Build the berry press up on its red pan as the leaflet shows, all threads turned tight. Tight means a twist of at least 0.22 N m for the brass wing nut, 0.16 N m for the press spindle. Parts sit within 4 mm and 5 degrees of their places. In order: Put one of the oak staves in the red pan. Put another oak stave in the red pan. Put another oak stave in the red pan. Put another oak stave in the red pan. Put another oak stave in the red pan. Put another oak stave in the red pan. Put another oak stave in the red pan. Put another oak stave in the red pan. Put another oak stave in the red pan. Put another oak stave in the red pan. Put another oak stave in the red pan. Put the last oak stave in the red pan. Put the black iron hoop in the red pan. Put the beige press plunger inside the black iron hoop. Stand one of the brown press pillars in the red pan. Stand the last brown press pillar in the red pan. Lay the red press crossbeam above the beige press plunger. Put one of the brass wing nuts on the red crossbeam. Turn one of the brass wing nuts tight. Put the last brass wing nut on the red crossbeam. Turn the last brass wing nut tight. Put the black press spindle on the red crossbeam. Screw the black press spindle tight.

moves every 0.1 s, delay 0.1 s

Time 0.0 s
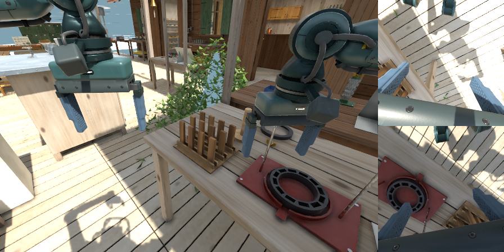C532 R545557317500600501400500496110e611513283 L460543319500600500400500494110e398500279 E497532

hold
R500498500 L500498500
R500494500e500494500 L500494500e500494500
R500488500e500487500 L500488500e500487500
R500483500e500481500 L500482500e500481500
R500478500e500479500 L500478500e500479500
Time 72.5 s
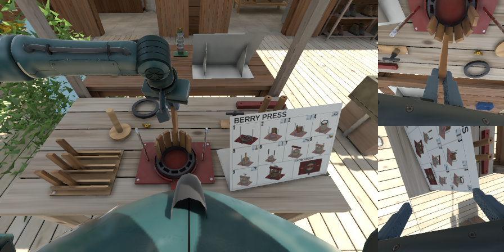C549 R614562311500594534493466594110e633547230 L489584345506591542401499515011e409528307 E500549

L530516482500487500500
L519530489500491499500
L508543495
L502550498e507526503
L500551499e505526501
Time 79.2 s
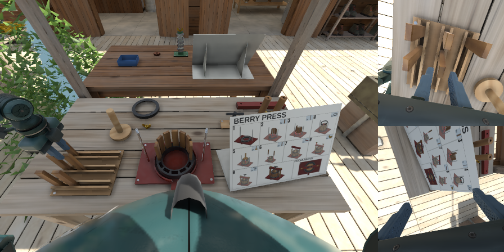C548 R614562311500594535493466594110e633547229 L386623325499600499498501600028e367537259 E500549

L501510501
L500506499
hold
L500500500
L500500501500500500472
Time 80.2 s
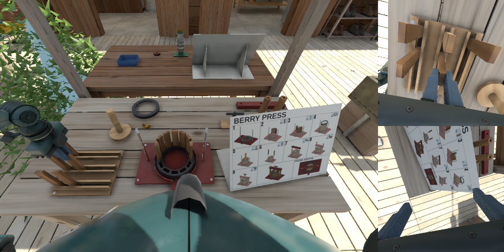C549 R614562311500594535493466594110e633547229 L386627325499600499498501600011e368537261 E500549

L500498500
L500493500
L500485500
L502471500
L506460500500499500500
L516456501500496500500
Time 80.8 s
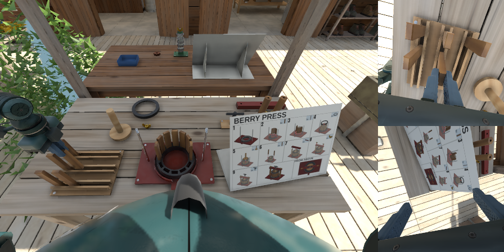C549 R614562311500594535493466594110e633547229 L387618325499600499498501600011e367536258 E500549

L528459501500492500500
L539470501499489500500
L547480501499487500500e507488520
L552487501500486500500
L553489502500486500500
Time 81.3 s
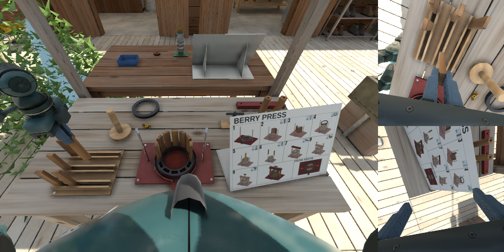C549 R614562311500594534493466594110e633547229 L405602326498600499480500598011e368532261 E500549

L553491502500486500500
L553491502500486499500
L554490501500485499500e522486534
L554490501500485499500
L553490502500485500500
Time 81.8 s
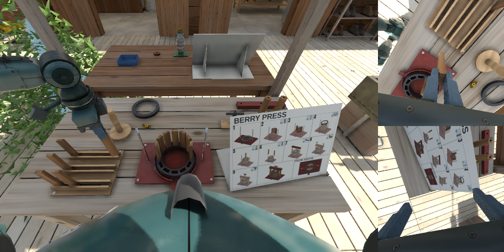C548 R614562311500594534493466594110e633547230 L434596327498600499455500589011e377526278 E500549

L552491502500486500500
L553490502500486499500
L553490501501485499500e537489530
L553490501500485499500e540487528
L553490502500485500500
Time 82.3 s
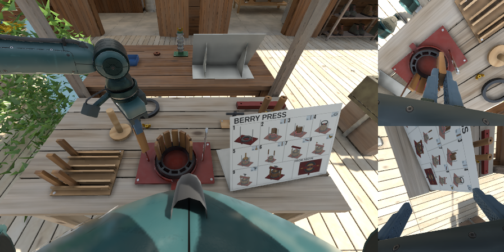C549 R614562311500594535493466594110e633547230 L462592328498600500433499574011e394521296 E500549

L554490502500486500500
L553490501501486499500
L550492501501486499500
L547496501500487499500e543494512
L535510502500491500500e535502510
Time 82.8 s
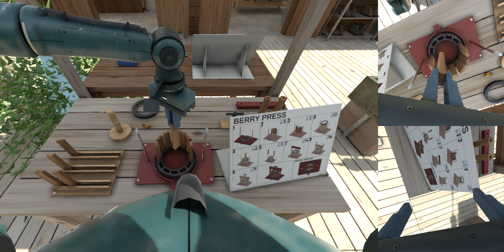C548 R614562311500594535493466594110e633547229 L490587329499600500416499554011e417517308 E500549

L522525501500494500500e523511508
L509540501e511519507
L502549500
L500551500
L500547500
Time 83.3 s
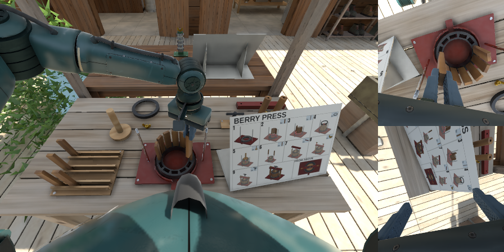C549 R614562311500594535493466594110e633547229 L498605329499600499412499548011e429523312 E500549

L499534500
L499521500
L500510500
hold
hold
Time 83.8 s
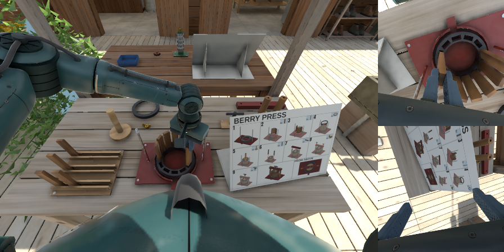C549 R614562311500594535493466594110e633547229 L498618329499600500412499548011e431533314 E500549

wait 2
L500503500
L500507499501500500500
L500512499e504504501
Re500500500 L500515500e504505501
L500517501
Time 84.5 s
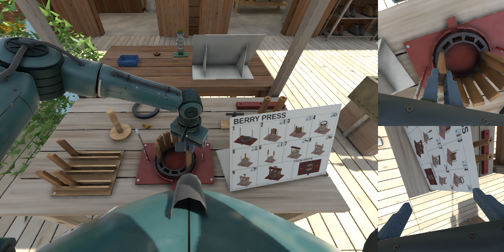C548 R614563311500594535493465594110e633548229 L498623329499600500412499548011e432535314 E500549

L500515501
L500508501
hold
hold
hold
L500500501501500500517
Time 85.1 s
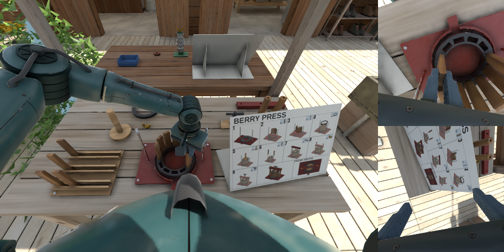C548 R614562311500594535493466594110e633547230 L498627329499600500412499548011e433537314 E500549

hold
hold
L500500499500500500500
hold
hold
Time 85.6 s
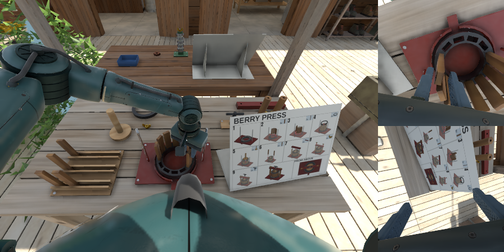C548 R614562311500594535493466594110e633547229 L498627329499600501412498548028e433537314 E500549

L500497500
L500489500
L497479500500501500500
L491471499500502500500
L479474496500506500500e477481495
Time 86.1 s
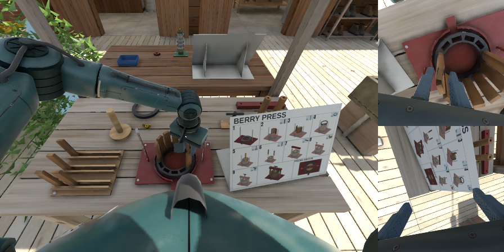C549 R614562311500594535493466594110e633547229 L497620329499600501413498549028e431535314 E500549

L463486493500510500500e465484491
L451496492499513500500e456491487
L445501491499514500500e450494482
L445502491500515500500
L444503490500515500500
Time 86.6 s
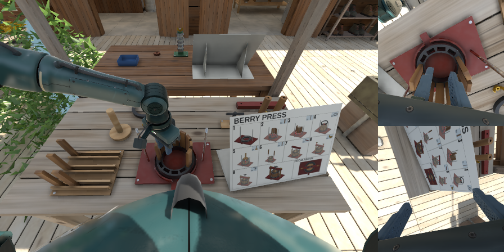C549 R614562311500594535493466594110e633547229 L475615325499600501425499566028e412527308 E500549

L445503490499515501500
L444503490499515501500e457499468
L444503490500515501500
L444503491500515500500e455510456
L444503490500515500500e460516453
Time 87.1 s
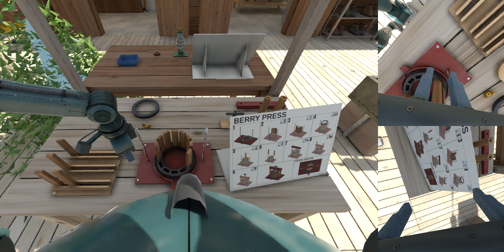C549 R614562311500594535493465594110e633547230 L445616319499600500446499584028e387527291 E500549

L444503490500515501500e464517450
L444503490500516501500
L444503491500516501500
L444503491499515500500
L445502491499515500500
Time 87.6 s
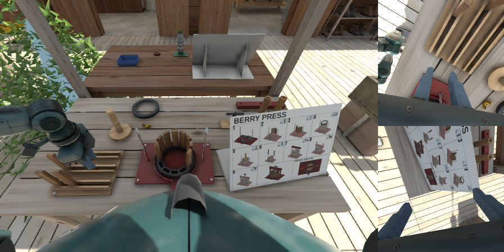C548 R614562311500594535493465594110e633547230 L415618314499600500471500596028e369535265 E500549

L445502491500515501500
L447502491500514501500
L457502492500512501500
L471502494500509500500
L483501497500505501500
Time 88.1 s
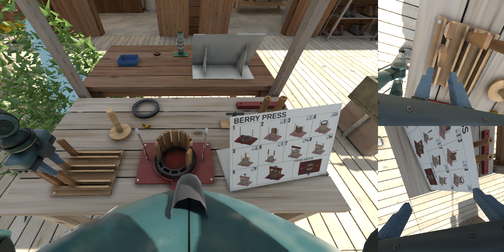C548 R614562311500594535493466594110e633547230 L389619309499600499495501600028e365539244 E500549

hold
hold
L501500500500500500500
hold
L500502500
L500506501
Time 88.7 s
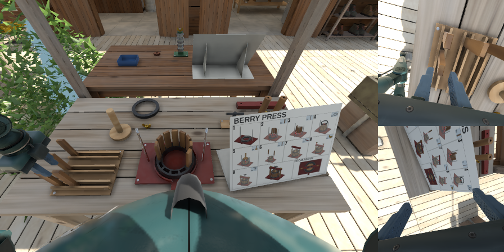C549 R614562311500594535493466594110e633547230 L386619308498600499498501600028e364539241 E500549

L501511501
L501516500500501500500
L500516500
L500513500
L501508500
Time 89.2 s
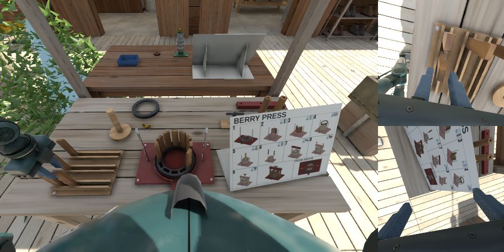C549 R614562311500594535493466594110e633547230 L387625308498600499499501600028e364539244 E500549

L500504500
hold
hold
L500499500500500499472
hold
